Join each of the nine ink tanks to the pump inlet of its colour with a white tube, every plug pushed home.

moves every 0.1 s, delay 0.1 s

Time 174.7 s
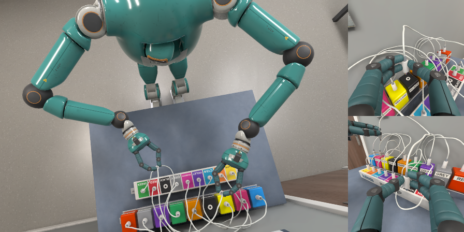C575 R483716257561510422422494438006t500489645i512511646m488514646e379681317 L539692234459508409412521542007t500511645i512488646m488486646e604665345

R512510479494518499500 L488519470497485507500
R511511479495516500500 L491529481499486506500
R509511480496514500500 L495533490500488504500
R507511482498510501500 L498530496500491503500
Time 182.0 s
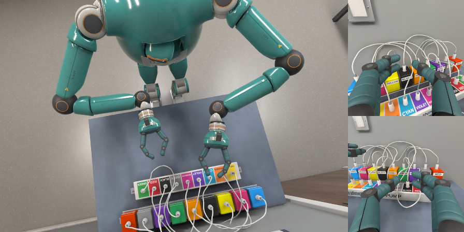C575 R483709269529499404404497471024t500479645i512520646m488520646e392700318 L535696250487500401402512512024t500521645i512480647m488480646e603673345

hold
hold
hold
hold
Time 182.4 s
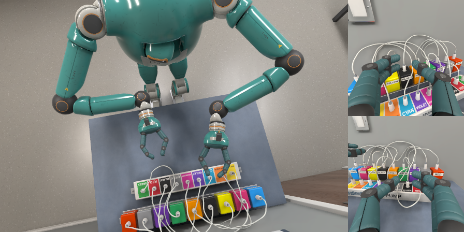C575 R483709269529499404404497471024t500479645i512520646m488520646e392700318 L535696250487500401402512512024t500521645i512480647m488480646e603673345

done
